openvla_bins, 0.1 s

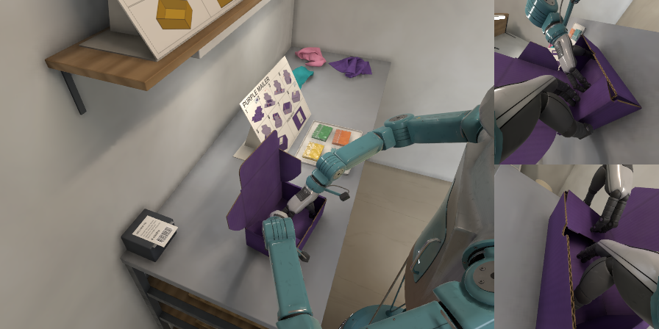R 162 187 1070, -1 73 69, -90 29 -32, 96, tips 16 -11 122, 21 106 124, 4 106 125. L 69 212 955, -24 62 75, -29 69 -67, 54, tips 15 -12 125, 21 -81 125, 4 -80 126. Base. Camera 1667, -2 -73 -68

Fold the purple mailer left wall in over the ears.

128 128 128 128 128 128 255 128 128 128 128 128 128 128 128 128 127 130 130 131 123 142 91 128 126 128 128 131 128 128 132 128 128 128 128
